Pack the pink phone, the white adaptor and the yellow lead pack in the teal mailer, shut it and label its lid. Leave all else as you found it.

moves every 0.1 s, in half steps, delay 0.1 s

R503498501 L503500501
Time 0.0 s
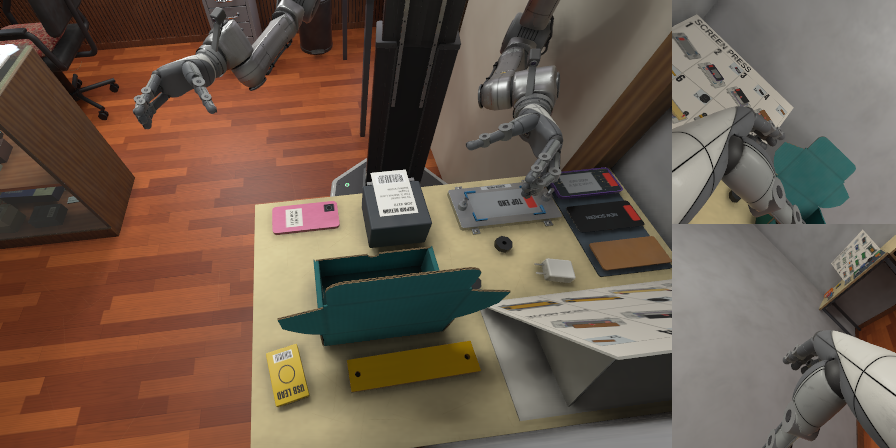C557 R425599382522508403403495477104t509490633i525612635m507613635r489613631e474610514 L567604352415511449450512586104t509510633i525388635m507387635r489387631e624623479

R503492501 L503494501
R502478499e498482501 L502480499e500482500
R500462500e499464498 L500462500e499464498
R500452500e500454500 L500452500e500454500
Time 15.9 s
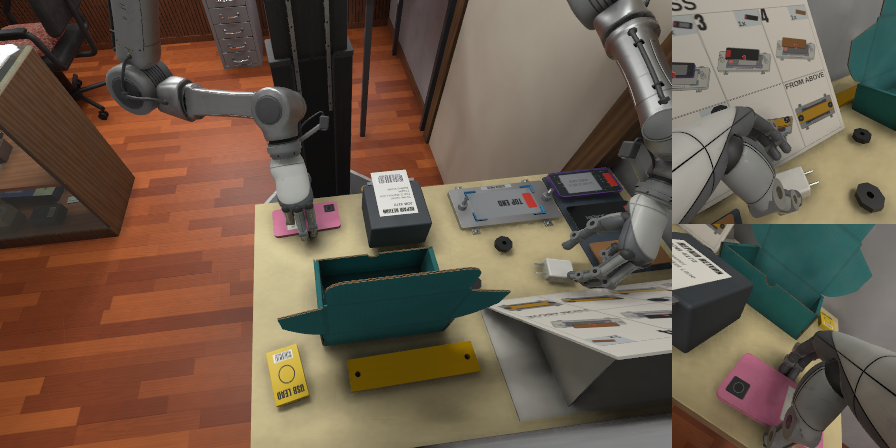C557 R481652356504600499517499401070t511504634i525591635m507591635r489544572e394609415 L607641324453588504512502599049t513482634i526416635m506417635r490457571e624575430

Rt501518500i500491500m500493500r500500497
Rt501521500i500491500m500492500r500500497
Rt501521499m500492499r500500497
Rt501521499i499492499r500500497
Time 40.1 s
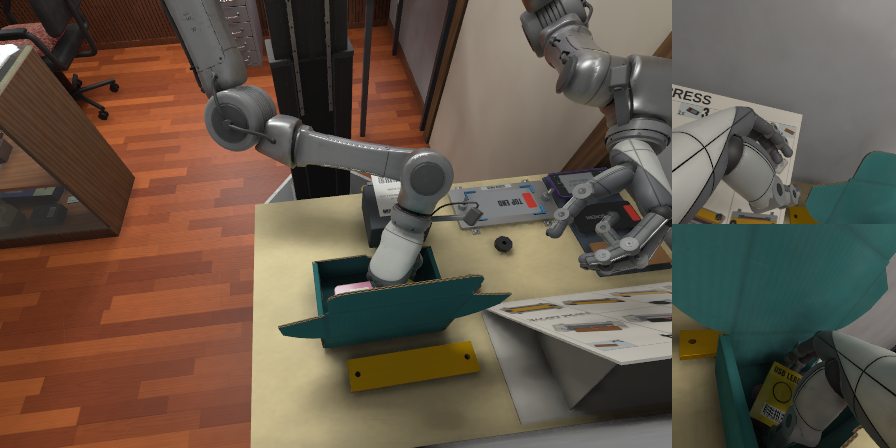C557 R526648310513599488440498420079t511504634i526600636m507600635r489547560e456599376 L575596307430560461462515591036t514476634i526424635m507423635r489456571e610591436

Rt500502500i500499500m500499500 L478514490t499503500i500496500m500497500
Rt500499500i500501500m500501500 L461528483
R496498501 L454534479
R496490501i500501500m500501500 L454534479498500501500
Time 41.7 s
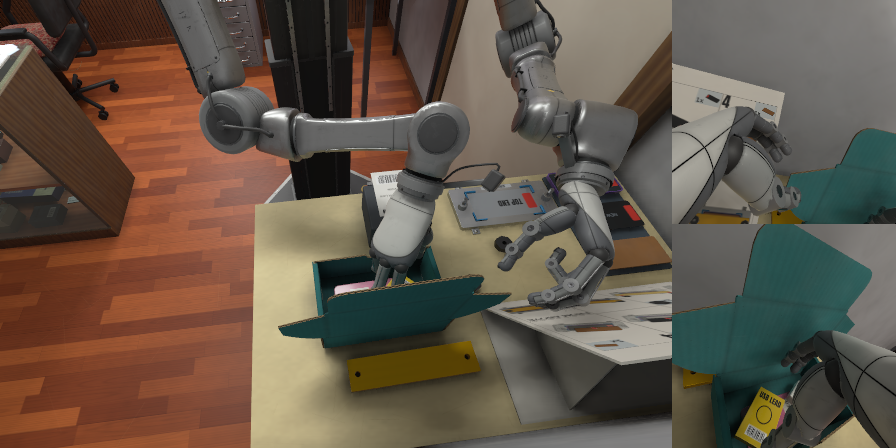C557 R526627310513598488440498420092t510497634i526605635m507606635r489544571e456597372 L562607300430559461462515591042t514478634i526420635m507420635r489456571e597600429

R406480513484478469500t501508500i500491500m500491500e352540528
R397478512484480469500t502510500i500490500m500490500e344528532
R391476507482480470500t502510500i500490500m500489500e338516538
R385472503483480472500t502511500i500490500m500489500e336504545
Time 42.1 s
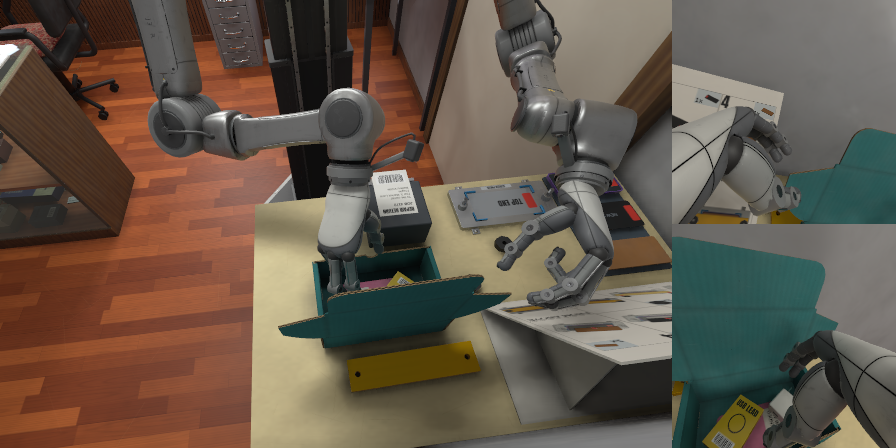C557 R508623312536592481452500412071t511507634i526594635m507595635r489544571e430604377 L561607300430560461462515591042t514478634i526420635m507420635r489456571e597599429

R384466492483480474500t502511500i500489500m500489500e340486544
R385462482484482476500t502510500i500495500m500495500e349472539
R393458467483482478500t500503500i500495500m500495500e365458530
R401456453483482480500t500502500m500497500e378448519
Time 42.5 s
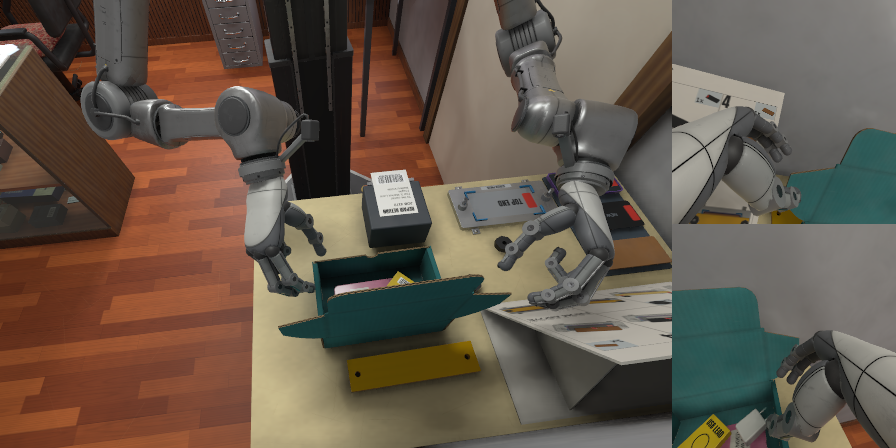C557 R486616309554581477464497407048t513519634i526583635m507584635r489544571e398602386 L562607300430559461462515591042t514478634i526420635m507420635r489456571e597599429

R416452439483480480500i500498500m500499500e399440505
R431452427483478478500t500507499i499496499m500497499r500500498e420440492
R456462428485476478500t500502500i500499500m500499500r500500501 L501498502
R482476436485476478500t500503500i500498500m500498500r500499500
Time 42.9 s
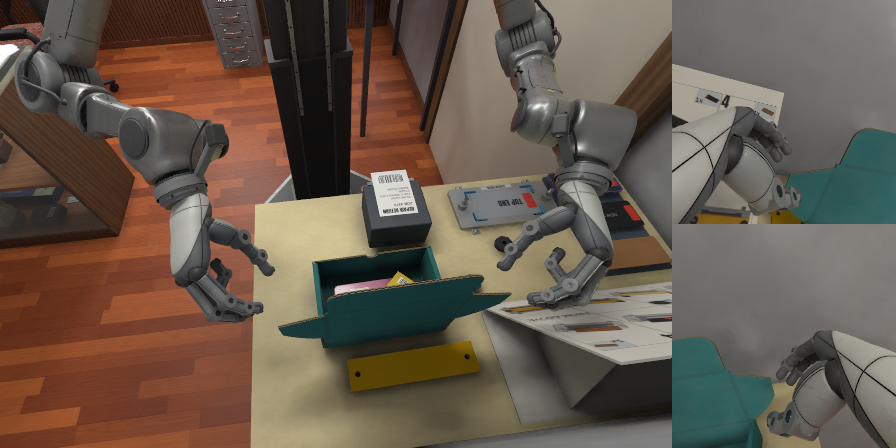C557 R470606296568570477478490403041t514523634i525579635m507580635r489544570e376590388 L561607300430560461462515591042t514478634i526420635m507420635r489456571e597599429

R513502456488480481500t500498501i500501501m500500501r500500501
R535522477494488487500i500501500
R533522492
R516508499499500498500
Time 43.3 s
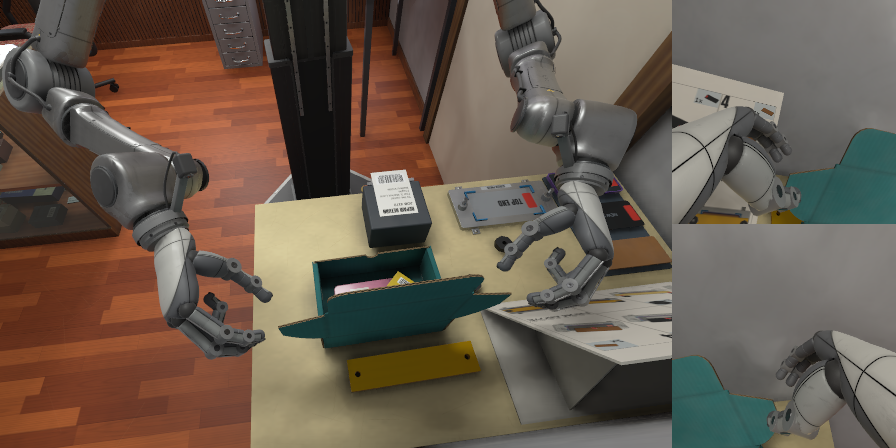C557 R474607288578560483489486402042t514521634i526580635m507580636r489543571e374587385 L561607300430560461462515591042t514478634i526420635m507420635r489456571e597600429

R503500503
hold
hold
hold
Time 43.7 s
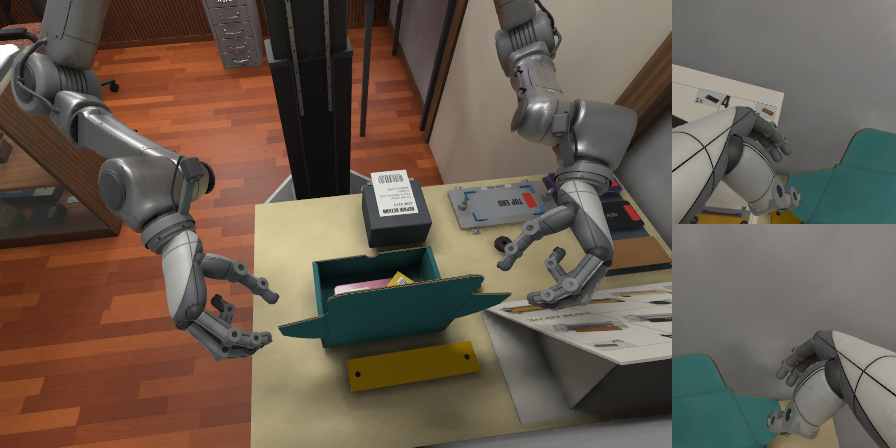C557 R475607288578560482489485402043t514521635i526580635m507580636r489543571e376589385 L561607300430560461462515591042t514478634i526420635m507420635r489456571e597600429

hold
hold
R501498502
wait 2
R511506501t501505500i500497500m500496500 L491506497t501495500i500504500m500503500
R521514500498500501500t501507500i500495500m500495500 L483514493t501494500i500505500m500505500
R527518498m500494500 L478518490t501494500i500505500
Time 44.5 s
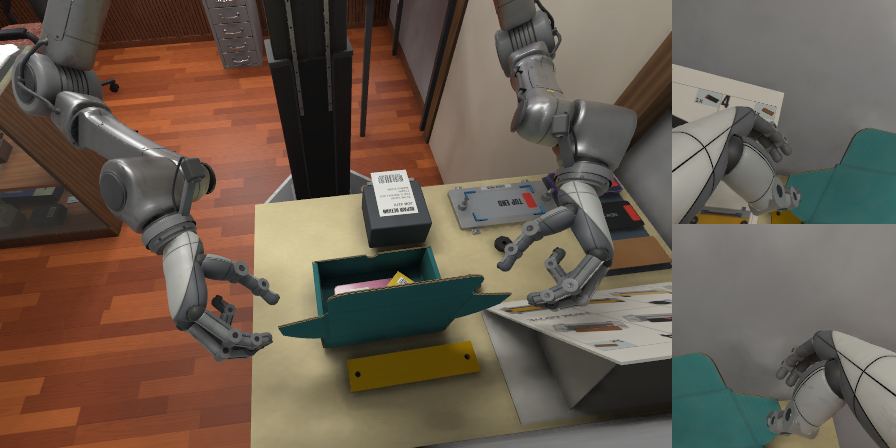C557 R475608287578560482489485402041t514522635i526580635m507579636r489543571e377589385 L561608299430560461462515591041t514477634i526420635m507420635r489456571e597600429

R526518496t501505500i500495500m500494500 L480518490t501495500i500505500m500505500
R527516498t501505500i500495500m500494500 L478518490t501496500i500505500m500505500
R525514499498502501500t501505500i500495500m500494500 L481516491t501496500i500505500m500505500
R515510502t501505500i500495500m500494500 L486510496t501496500i500505500m500505500
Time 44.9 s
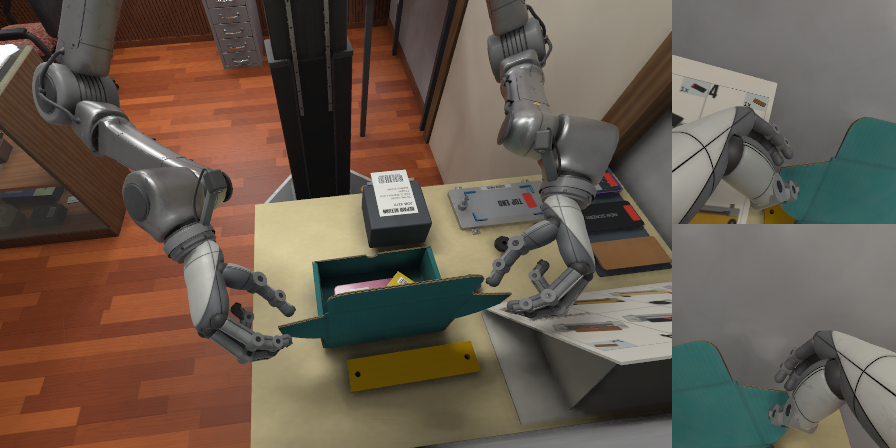C557 R481612286578560482489485402026t515530635i526573635m506571636r489543571e383593384 L557612297430559461462515591027t515470634i526427636m507427635r489456571e593602427

Rt501505500i500495500m500494500 Lt501496500i500505500m500505500
R501498502t501505500i500495500m500494500 Lt501496500i500506500m500505500
Rt501505500i500495500m500494500 Lt501496500i500506500m500505500
Rt501505500i500495500m500494500 Lt501496500i500506500m500505500
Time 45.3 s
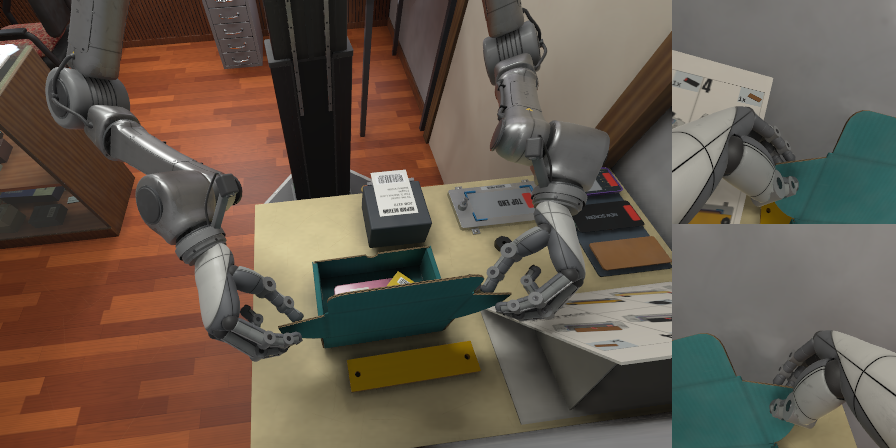C557 R483613286578560481488484402013t516536635i526567635m506564636r489543571e386596385 L555613296430560461462515591016t516465634i526434636m507433635r489456571e591602426

Rt501505500i500495500m500494500 Lt501496500i500506500m500505500
Rt501505500i500495500m500495500 Lt501496500i500506500m500505500
Rt500500499i500495500m500498499 Lt501496500i500506500m500505500
Rt500500499i500494500m500499499 Lt501496500m500505500
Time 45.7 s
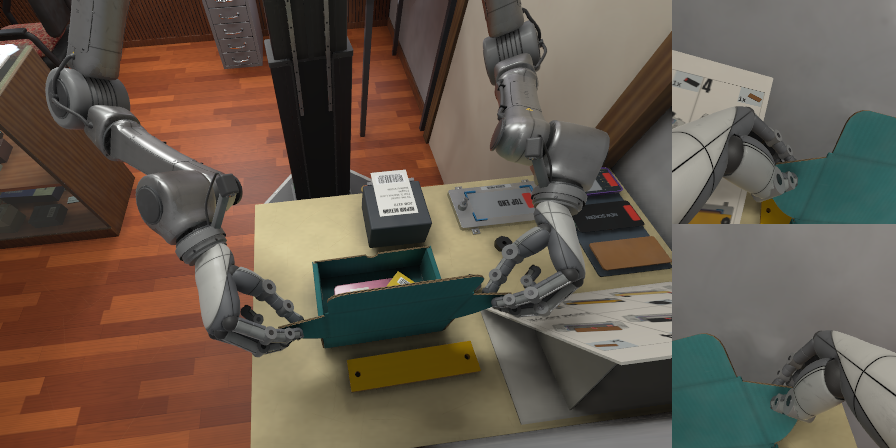C557 R483613286578560481488484402002t517540635i526560636m507558637r489543571e386596385 L555613296430560461462515591004t517461634i526441636m507440635r489456571e591602426

R499498504502502499500t501506498i499499499m500496498 L499498504500496500500t500498499m500501499
R501498516507514502500t501513497i499498498m500494498r500500497 L494498514506486498500t501493497i498505497m500502498r500500499
R501498529510528505500t502518495i498496497m499492496e532532530 L488498527512474498500t501487495i498507497m499504497r500500497
R502496539514534504500t502516495i499495498m499491496r500500497e547540537 L486498534515466500500t501486495i498507497m499506497
